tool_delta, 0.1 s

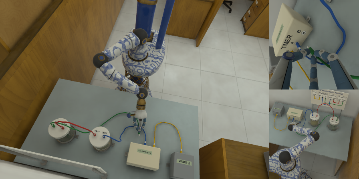R 103 1049 329, -1 73 -68, 1 68 73, 11, tips 0 -21 146, 8 4 146, -10 4 147. Base. Camera 1102, 6 85 52, 100 -7 0

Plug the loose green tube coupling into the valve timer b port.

R508491517500509509489t500500500i484499491m513498495 B500500500
